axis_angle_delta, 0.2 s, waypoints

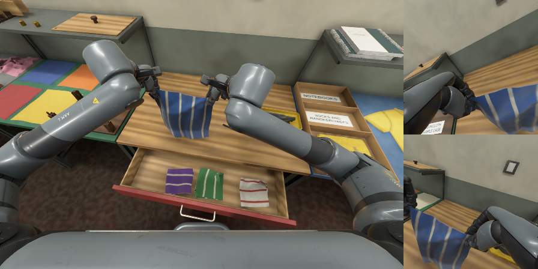R 517 -28 1047, 15 40 -91, 98 -17 9, 0, tips 15 40 124, 24 53 126, 6 51 125, -14 43 56. L 553 163 1049, 11 -13 -99, -99 -12 -9, 0, tips 17 -42 123, 24 -55 124, 6 -51 124, -14 -42 56. Base. Head 0 55. Camera 123 0 1405, 57 0 -82, 0 -100 0

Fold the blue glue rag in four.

right position: 0.0 0.0 0.7; rotation: 0.95 -0.30 -0.13 0.1; gripper: 0.0; thumb: 0.4 2.4 -0.9; index: -0.1 -1.3 -0.5; middle: 0.0 -1.0 -0.6; ring: 0.0 0.0 0.0
left position: 0.0 0.0 0.7; rotation: -0.62 -0.05 -0.79 3.8; thumb: 0.2 -1.6 -0.7; index: -0.1 1.0 -0.4; middle: 0.0 0.7 -0.4; ring: 0.0 0.0 0.0
